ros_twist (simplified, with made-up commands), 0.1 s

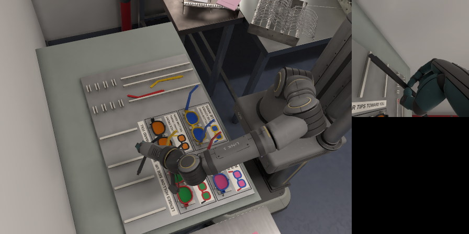R 556 27 152, -15 -54 -83, 78 -58 24, 0, tips 15 30 90, 16 46 92, 6 38 53. Base. Camera 715 460 1088, -25 -46 -85, -93 35 9

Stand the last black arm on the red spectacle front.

twist: {linear: {x: -0.062, y: 0.149, z: 0.057}, angular: {x: -0.79, y: 0.42, z: 0.47}}
gripper: {position: 0.000}
thumb: {thumb_x: 0.000, thumb_y: 0.000, thumb_z: 0.000}
index: {index_x: 0.000, index_y: 0.000, index_z: 0.000}
middle: {middle_x: 0.000, middle_y: 0.000, middle_z: 0.000}
cmd_vel: {linear: {x: 0.000, y: 0.000}, angular: {z: 0.00}}
